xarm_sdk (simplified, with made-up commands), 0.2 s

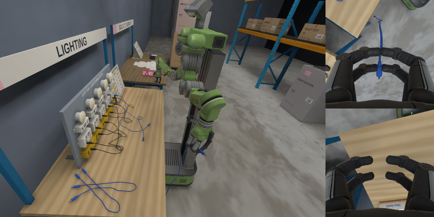R 271 -483 919, 0 0 -100, 18 98 0, 22, tips 18 -19 131, 18 19 131, -18 19 131, -18 -20 131. L 85 687 1126, 1 -1 -100, -80 -59 0, 0, tips 19 7 130, 18 -5 130, -18 -11 129, -18 11 129. Base. Camera 293 1166 1636, -6 -84 -54, -100 1 10
right.set_servo_cartesian([271.2, -483.3, 919.5, 179.9, 0.1, 169.7])
right.set_gripper_position(151)
right.move_thumb(18.4, -19.2, 130.8)
right.move_index(18.4, 19.2, 130.7)
right.move_middle(-18.4, 18.9, 130.9)
right.move_ring(-18.4, -19.6, 130.7)
left.set_servo_cartesian([85.2, 686.7, 1126.5, 179.9, -0.7, -53.5])
left.set_gripper_position(0)
left.move_thumb(18.8, 7.0, 129.8)
left.move_index(18.4, -4.7, 129.7)
left.move_middle(-18.4, -11.1, 128.7)
left.move_ring(-18.4, 10.8, 128.7)
base.move(0.0, 0.0, 0.0)

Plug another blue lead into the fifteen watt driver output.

right.set_servo_cartesian([271.2, -483.3, 919.3, 179.9, 0.1, 169.7])
right.move_thumb(18.4, -19.5, 130.6)
right.move_index(18.4, 19.4, 130.7)
right.move_middle(-18.4, 19.5, 130.8)
right.move_ring(-18.4, -19.5, 130.9)
left.set_servo_cartesian([104.2, 681.8, 1126.6, 179.9, -3.3, -58.0])
left.set_gripper_position(3)
left.move_thumb(18.6, -6.7, 119.6)
left.move_index(18.4, 16.6, 113.6)
left.move_middle(-18.4, 8.5, 115.6)
left.move_ring(-18.4, -9.2, 115.7)
base.move(0.0, -0.1, 0.0)
